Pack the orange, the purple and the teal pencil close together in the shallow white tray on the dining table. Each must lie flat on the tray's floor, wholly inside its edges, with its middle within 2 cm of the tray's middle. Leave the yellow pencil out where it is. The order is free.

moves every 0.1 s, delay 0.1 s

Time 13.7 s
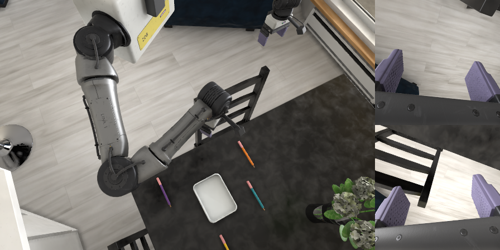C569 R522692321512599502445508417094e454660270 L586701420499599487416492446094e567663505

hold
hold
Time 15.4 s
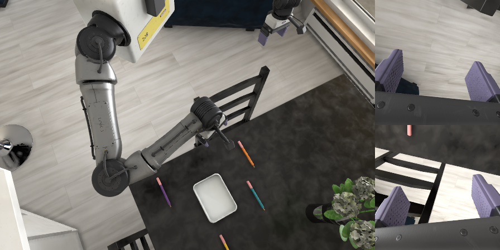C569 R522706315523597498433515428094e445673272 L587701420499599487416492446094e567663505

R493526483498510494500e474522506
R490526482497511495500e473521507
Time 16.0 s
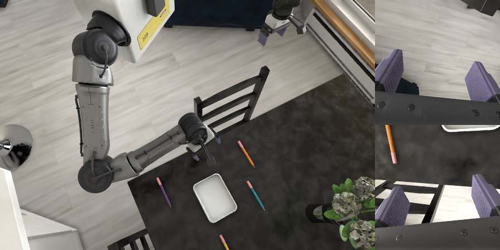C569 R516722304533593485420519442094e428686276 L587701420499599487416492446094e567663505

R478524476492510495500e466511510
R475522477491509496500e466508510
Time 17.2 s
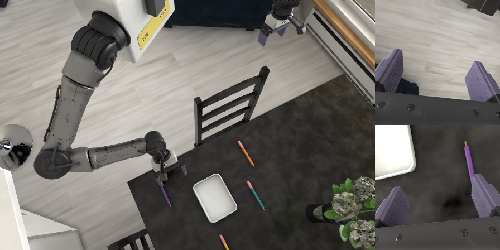C569 R483740278534574442410509458094e391688287 L586701420499599487416492446094e567663505

R480500490491499500500e483491505
R482500492492499500500e485491504
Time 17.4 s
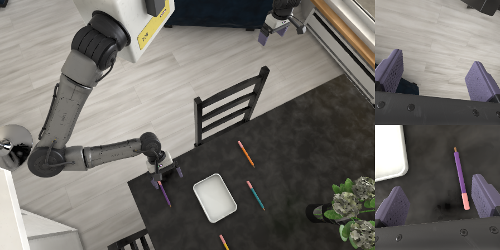C569 R479740276535570438410507457094e387686288 L587701420499599487416492446094e567663505

R485499493493499500500e488493504
R487498495494499501500e490494503
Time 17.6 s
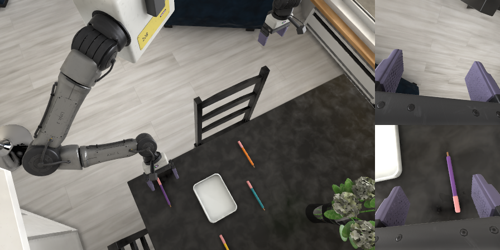C569 R475740275535566434410504456094e383684289 L587701420499599487416492446094e567663505

R489498496495499501500e492494502
R491499497496499500500e493494502
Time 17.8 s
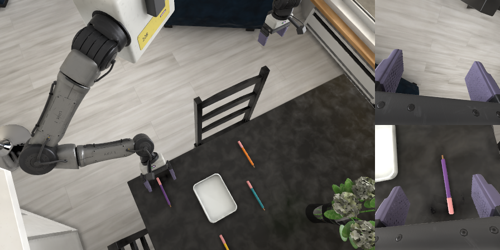C569 R473740274536564432411502455094e381683290 L587701420499599487416492446094e567663505

R494499497496499500500e495496502
R496500498e497498501
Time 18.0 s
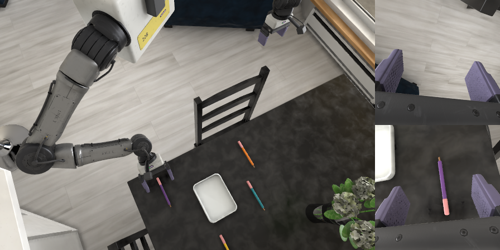C569 R471740273536562430411501455094e380682290 L587701420499599487416492446094e567663505

R498500499e498499500
hold
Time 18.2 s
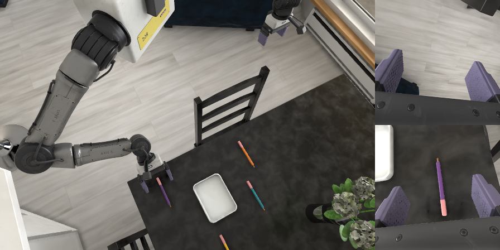C569 R470740273536561429411500454094e379681290 L587701420499599487416492446094e567663505

hold
hold
R503508495500500500460
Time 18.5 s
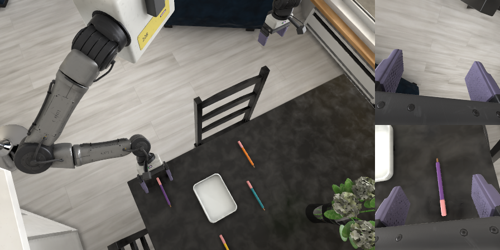C569 R470739273536561429411500454094e379681290 L587701420499599487416492446094e567663505

R506517489500500500460
R509523485500500500460
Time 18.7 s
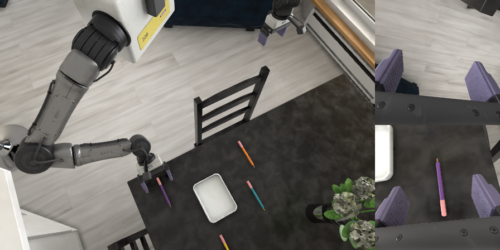C569 R470740272536561429411500454094e379682290 L586701420499599487416492446094e567663505

R509525484
R507523487500500500460
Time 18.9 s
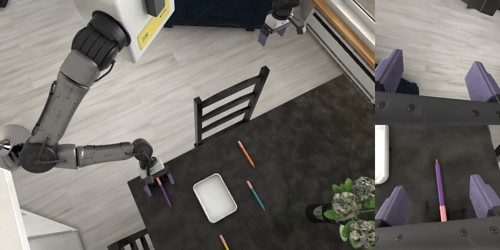C569 R472745269536561429411500454084e381686292 L587701420499599487416492446094e567663505

R504518492500500500460
R502514497500500500460
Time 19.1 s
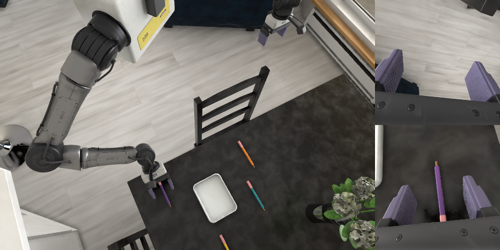C569 R474750266536561429411500454066e382690293 L587701420499599487416492446094e567663505

R501512498500500500463
R500507499
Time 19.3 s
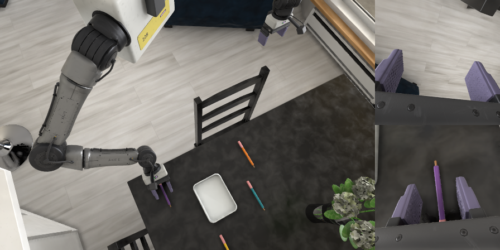C569 R474753265536561429411500454048e383692294 L587701420499599487416492446094e567663505

R500503500
hold
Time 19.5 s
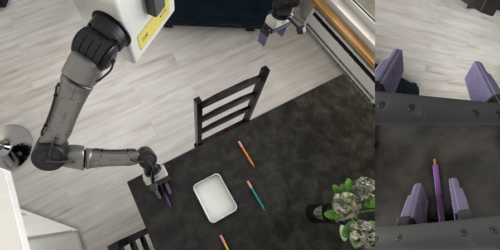C569 R475755265536561429411500454030e384693295 L587701420499599487416492446094e567663505

R500500500500500500479
hold
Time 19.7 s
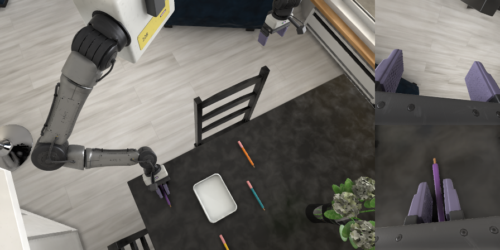C569 R474755265536561429411500454020e384693295 L587701420499599487416492446094e567663505

hold
hold
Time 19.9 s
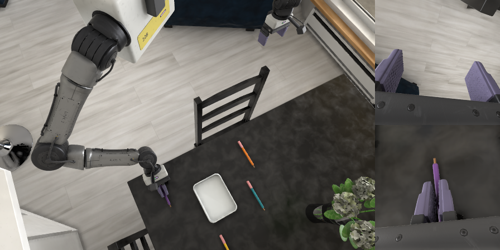C569 R475755265536561429411500454008e384693295 L587701420499599487416492446094e567663505

hold
hold
R500488500
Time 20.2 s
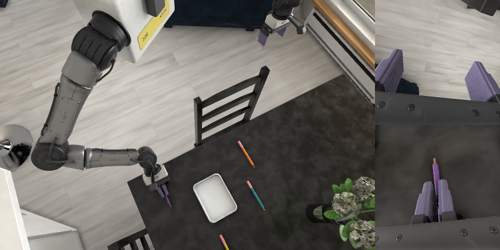C569 R475755265536561429411500454008e384693295 L587701420499599487416492446094e567663505

R501475500
R508464498
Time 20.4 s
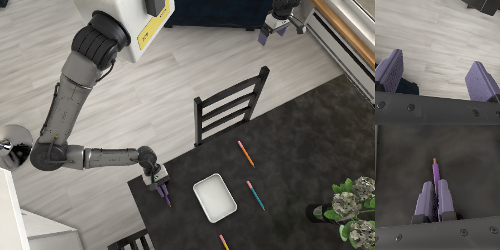C569 R475752265536561429411500454008e383692294 L587701420499599487416492446094e567663505

R518461496
R533472493
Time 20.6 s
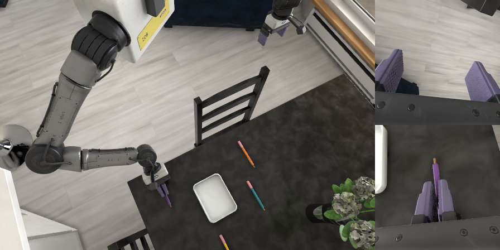C569 R476745264536561429411500454008e383688291 L586701420499599487416492446094e567663505

R546487491
R553498491
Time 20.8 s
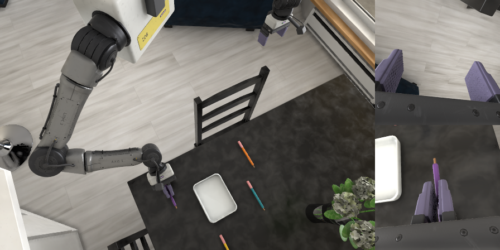C569 R484739263536561429411500455008e387688289 L586701420499599487416492446094e567663505

R554500491
R552500490
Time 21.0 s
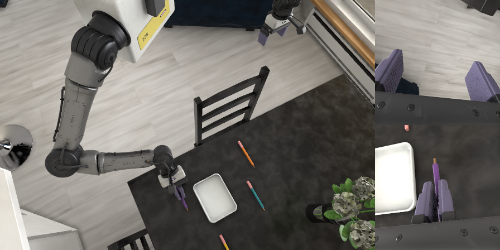C569 R495739261536561429411500455008e395696289 L587701420499599487416492446094e567663505

R552500490e548527507
R548501492
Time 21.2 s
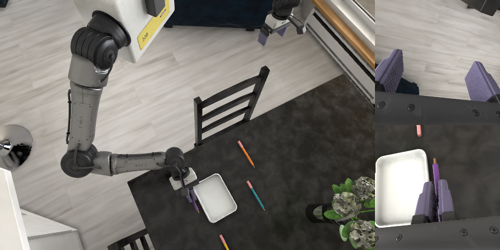C569 R506739258536561429411500455008e405702290 L586701420499599487416492446094e567663505

R542501494
R530501494
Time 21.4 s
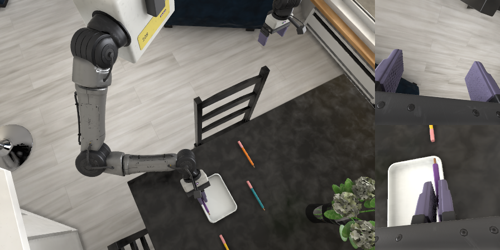C569 R516739257536561429411500454008e415706292 L587701420499599487416492446094e567663505

R520500495
R510501498
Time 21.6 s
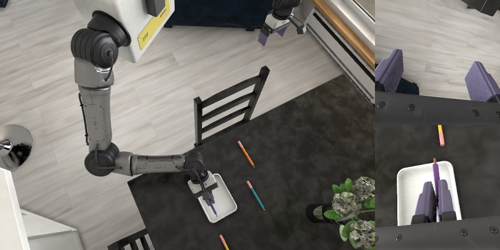C569 R521740256536561429411500455008e422708292 L587701420499599487416492446094e567663505

hold
hold
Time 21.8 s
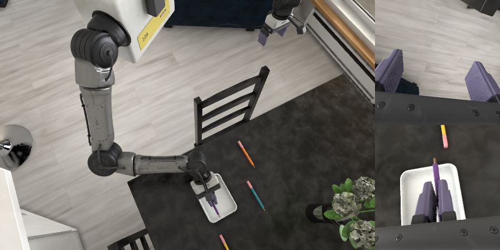C569 R523740255536561429411500454008e425709292 L587701420499599487416492446094e567663505

hold
hold
hold
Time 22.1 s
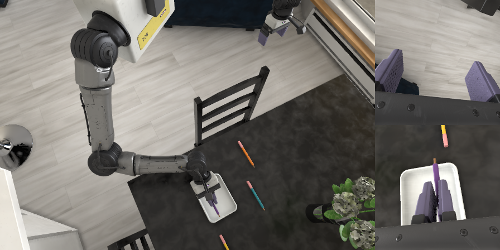C569 R523740255536561429411500454008e425709293 L587701420499599487416492446094e567663505

R499509500
R499518501
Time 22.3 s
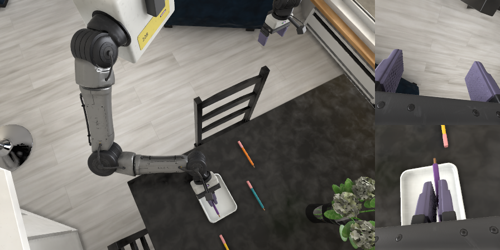C569 R523740255536561429411500454008e425709293 L587701420499599487416492446094e567663505

R499525502
R499525501
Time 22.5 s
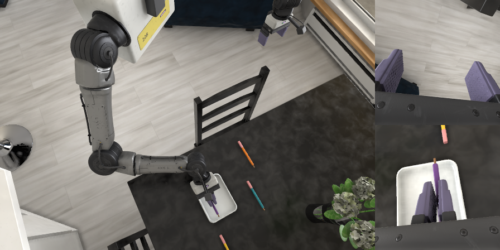C569 R523744256536561429411500454008e425710293 L586701420499599487416492446094e567663505

R499521500
R500515500
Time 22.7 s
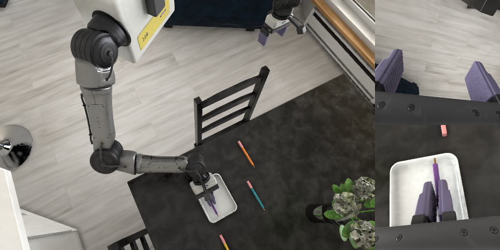C569 R523750256536561429411500454008e425711295 L587701420499599487416492446094e567663505

R500511500
R500508500500500500510
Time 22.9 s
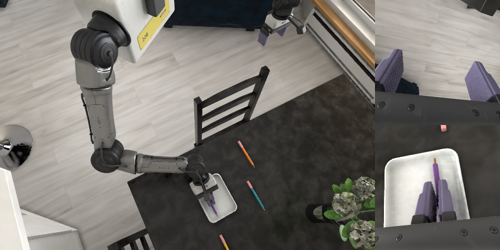C569 R523752256536561429411500454008e425712296 L587701420499599487416492446094e567663505

R500505500500500500506
R500502500
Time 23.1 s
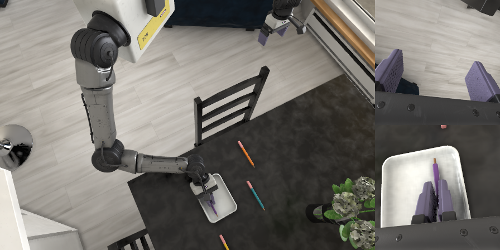C569 R523754256536561429411500454008e426713296 L587701420499599487416492446094e567663505

hold
hold
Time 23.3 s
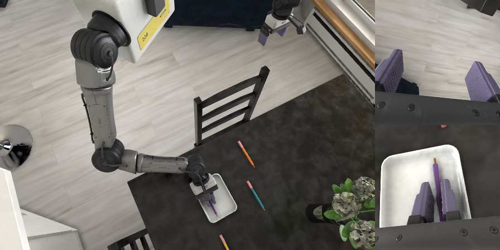C569 R523754256536561429411500454018e426713297 L587701420499599487416492446094e567663505

hold
hold
